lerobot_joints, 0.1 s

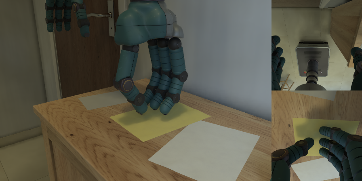R joints 12 50 -30 93 11 30 -39, 622 -553 45, 1 0 -100, 100 0 1, 14, tips 0 -23 231, 37 20 234, 0 19 234, -37 19 234. L joints -34 52 -17 99 -8 39 119, 650 -60 187, 0 0 -100, 0 -100 0, 202, tips 0 120 232, 37 -117 234, 0 -117 234, -37 -117 234. Torso joints 190. Camera 252 -995 279, 57 75 -34, 80 -61 -2
{"right_j1.pos": 12.5, "right_j2.pos": 50.2, "right_j3.pos": -29.8, "right_j4.pos": 93.2, "right_j5.pos": 10.9, "right_j6.pos": 29.5, "right_j7.pos": -39.4, "right_grip.pos": 7, "right_thumb_x.pos": 0.0, "right_thumb_y.pos": -22.5, "right_thumb_z.pos": 230.8, "right_index_x.pos": 36.8, "right_index_y.pos": 19.5, "right_index_z.pos": 233.6, "right_middle_x.pos": 0.0, "right_middle_y.pos": 19.4, "right_middle_z.pos": 234.0, "right_ring_x.pos": -36.8, "right_ring_y.pos": 19.4, "right_ring_z.pos": 234.0, "left_j1.pos": -34.1, "left_j2.pos": 51.7, "left_j3.pos": -17.4, "left_j4.pos": 98.6, "left_j5.pos": -7.9, "left_j6.pos": 38.9, "left_j7.pos": 118.7, "left_grip.pos": 100, "left_thumb_x.pos": 0.0, "left_thumb_y.pos": 119.6, "left_thumb_z.pos": 231.8, "left_index_x.pos": 36.8, "left_index_y.pos": -116.9, "left_index_z.pos": 234.5, "left_middle_x.pos": 0.0, "left_middle_y.pos": -116.9, "left_middle_z.pos": 234.5, "left_ring_x.pos": -36.8, "left_ring_y.pos": -116.9, "left_ring_z.pos": 234.5, "t1.pos": 190.4}

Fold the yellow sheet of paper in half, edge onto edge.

{"right_j1.pos": 12.5, "right_j2.pos": 50.2, "right_j3.pos": -29.8, "right_j4.pos": 93.2, "right_j5.pos": 10.9, "right_j6.pos": 29.5, "right_j7.pos": -39.4, "right_grip.pos": 2, "right_thumb_x.pos": 0.0, "right_thumb_y.pos": -17.5, "right_thumb_z.pos": 230.8, "right_index_x.pos": 36.9, "right_index_y.pos": 16.5, "right_index_z.pos": 233.6, "right_middle_x.pos": 0.0, "right_middle_y.pos": 14.4, "right_middle_z.pos": 232.0, "right_ring_x.pos": -36.9, "right_ring_y.pos": 16.0, "right_ring_z.pos": 233.1, "left_j1.pos": -34.1, "left_j2.pos": 51.8, "left_j3.pos": -17.4, "left_j4.pos": 98.6, "left_j5.pos": -7.9, "left_j6.pos": 38.9, "left_j7.pos": 118.7, "left_grip.pos": 100, "left_thumb_x.pos": 0.0, "left_thumb_y.pos": 119.6, "left_thumb_z.pos": 231.8, "left_index_x.pos": 36.8, "left_index_y.pos": -116.9, "left_index_z.pos": 234.5, "left_middle_x.pos": 0.0, "left_middle_y.pos": -116.9, "left_middle_z.pos": 234.5, "left_ring_x.pos": -36.8, "left_ring_y.pos": -116.9, "left_ring_z.pos": 234.5, "t1.pos": 190.4}
